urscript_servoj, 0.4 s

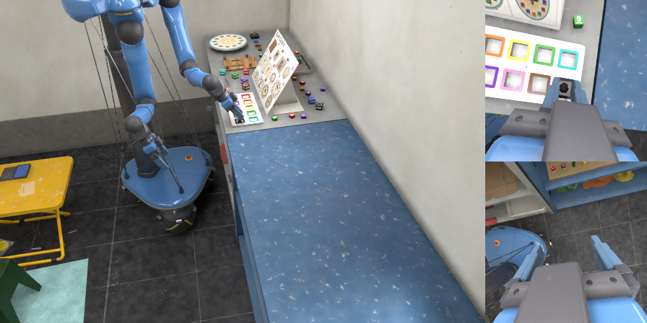R joints 73 -7 120 28 -112 -84, 259 -464 773, 40 16 -90, 38 -93 0, 94. L joints -51 27 82 -33 -98 66, 518 -133 831, 52 22 -83, 39 -92 0, 27. Torso joints 586. Base. Camera 972 -1713 1884, -21 74 -63, 97 24 -4
servoj([1.2691, -0.1273, 2.0957, 0.4897, -1.9623, -1.4637]) # right
rq_move(0) # right
servoj([-0.8886, 0.4799, 1.4318, -0.5759, -1.7018, 1.1560]) # left
rq_move(182) # left
set_torso([0.586])
set_base([0.000, 0.000, 0.0000])

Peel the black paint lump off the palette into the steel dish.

servoj([-0.8881, 0.4703, 1.3913, -0.5732, -1.6607, 1.1830]) # left
rq_move(255) # left
set_base([0.000, 0.000, 0.0001])
